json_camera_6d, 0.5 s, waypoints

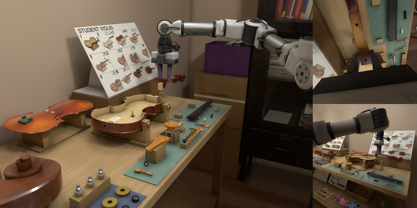R 37 -111 1267, 0 95 32, 88 15 -45, 30. Base. Camera 464, 0 -95 -33
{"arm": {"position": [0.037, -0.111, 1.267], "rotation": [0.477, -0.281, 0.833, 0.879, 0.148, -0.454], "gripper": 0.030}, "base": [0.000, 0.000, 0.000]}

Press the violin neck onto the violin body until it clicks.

{"arm": {"position": [0.008, -0.097, 1.278], "rotation": [0.476, -0.286, 0.832, 0.880, 0.154, -0.450], "gripper": 0.000}, "base": [0.000, 0.000, 0.000]}
